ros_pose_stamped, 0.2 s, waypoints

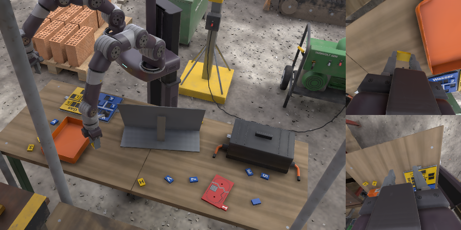R 541 -210 194, -1 0 -100, -85 -53 1, 50. L 469 306 84, -1 1 -100, 2 -100 -1, 37. Base. Camera 832 1311 1270, -46 -56 -69, -80 60 5
right_pose: {position: {x: 0.5407, y: -0.2102, z: 0.1940}, orientation: {x: 0.875, y: -0.485, z: -0.002, w: 0.003}}
right_gripper: {position: 0.0497}
left_pose: {position: {x: 0.4694, y: 0.3058, z: 0.0843}, orientation: {x: -1.000, y: -0.010, z: 0.004, w: 0.004}}
left_gripper: {position: 0.0368}
base: {forward: 0.0000, left: 0.0000, turn_left: 0.000}

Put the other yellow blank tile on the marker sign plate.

right_pose: {position: {x: 0.5404, y: -0.2104, z: 0.1940}, orientation: {x: 0.875, y: -0.485, z: -0.002, w: 0.003}}
left_pose: {position: {x: 0.4590, y: 0.2382, z: 0.0914}, orientation: {x: -0.998, y: 0.068, z: 0.006, w: 0.000}}
left_gripper: {position: 0.0258}
base: {forward: 0.0000, left: -0.0001, turn_left: 0.000}
